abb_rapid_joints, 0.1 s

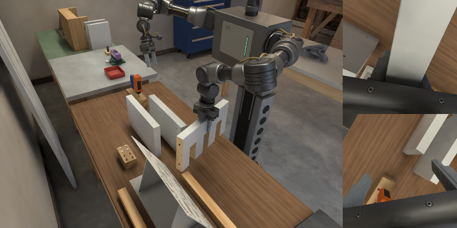R joints 107 57 -98 114 -72 22 15, 472 -294 344, 0 37 -93, 68 68 27, 110. L joints 97 27 -111 117 -71 -3 16, 452 190 199, 0 0 -100, -32 95 0, 35. Torso joints 806. Base. Camera 1054 887 937, -42 -69 -59, -85 52 -1
T_ROB_R: MoveAbsJ [107.3,57.4,-98.2,114.4,-72.5,22.3,14.8], vmax, fine, tool0;
T_ROB_R: g_MoveTo 110.0;
T_ROB_L: MoveAbsJ [96.8,27.4,-111.0,116.8,-71.3,-2.7,16.3], vmax, fine, tool0;
T_ROB_L: g_MoveTo 34.9;
Set_torso [805.7];
Set_base [0.0,0.0,0.0];

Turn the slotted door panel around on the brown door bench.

T_ROB_R: MoveAbsJ [107.5,57.7,-98.1,114.8,-72.6,22.5,14.9], vmax, fine, tool0;
T_ROB_L: MoveAbsJ [98.6,21.3,-112.2,117.9,-69.5,-1.8,36.6], vmax, fine, tool0;
T_ROB_L: g_MoveTo 0.2;
Set_torso [804.6];
